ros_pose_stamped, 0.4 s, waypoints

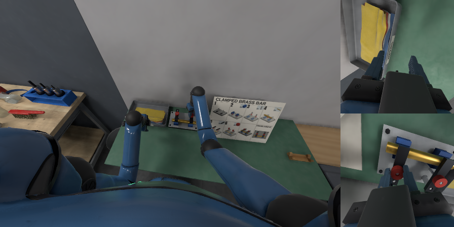R 602 -77 933, 0 0 -100, -44 90 0, 28. L 445 219 974, 37 0 -93, -92 -8 -37, 58. Base. Head 9 54. Camera 102 10 1621, 57 9 -81, 15 -99 0
right_pose: {position: {x: 0.6020, y: -0.0768, z: 0.9325}, orientation: {x: 0.226, y: -0.974, z: 0.001, w: 0.000}}
right_gripper: {position: 0.0282}
left_pose: {position: {x: 0.4450, y: 0.2193, z: 0.9736}, orientation: {x: -0.722, y: 0.665, z: -0.140, w: 0.130}}
left_gripper: {position: 0.0584}
base: {forward: 0.0000, left: 0.0000, turn_left: 0.000}
head: {pan: 0.150, tilt: 0.950}

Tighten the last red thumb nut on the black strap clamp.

right_pose: {position: {x: 0.6012, y: -0.0759, z: 0.9318}, orientation: {x: 0.251, y: -0.968, z: 0.000, w: 0.001}}
right_gripper: {position: 0.0392}
left_pose: {position: {x: 0.4450, y: 0.2196, z: 0.9736}, orientation: {x: -0.722, y: 0.665, z: -0.140, w: 0.130}}
base: {forward: 0.0000, left: 0.0001, turn_left: 0.000}
